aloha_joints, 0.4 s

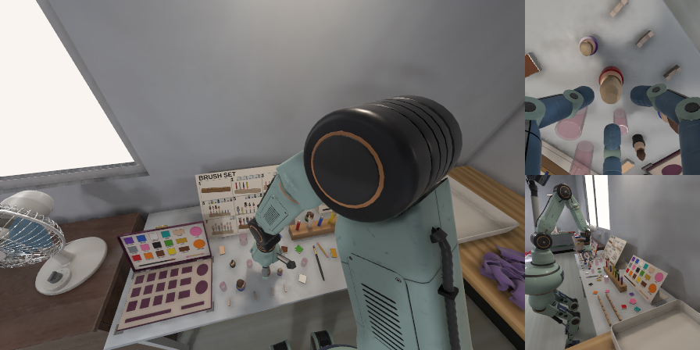R joints -21 20 132 -10 20 -75, 306 131 67, 0 0 -100, -27 96 0, 41, tips 0 -28 146, 24 14 147, -25 14 146. Torso joints 255. Base. Camera 56 193 730, 73 -15 -67, -20 -98 0
[-0.375, 0.348, 2.305, -0.169, 0.354, -1.311, 0.29, 0.000, -0.028, 0.146, 0.024, 0.014, 0.147, -0.025, 0.014, 0.146, 0.255, 0.000, 0.000, 0.000]

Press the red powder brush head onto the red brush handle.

[-0.364, 0.450, 2.297, -0.221, 0.261, -1.258, 0.29, 0.000, -0.029, 0.146, 0.025, 0.014, 0.146, -0.025, 0.014, 0.146, 0.255, 0.000, 0.000, 0.000]
